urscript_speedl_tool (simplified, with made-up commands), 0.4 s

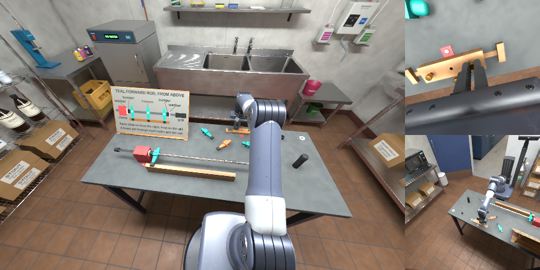R 224 634 634, 0 100 0, -99 0 12, 9. Base. Head 8 48. Camera 1525, 0 74 67, 100 0 0

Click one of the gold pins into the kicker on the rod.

speedl(in_tool([0.000, -0.001, -0.022, 0.00, 0.00, 0.00]), a=5)
rq_move(255)
set_base([0.000, 0.000, 0.000])
set_head([0.00, 0.00])
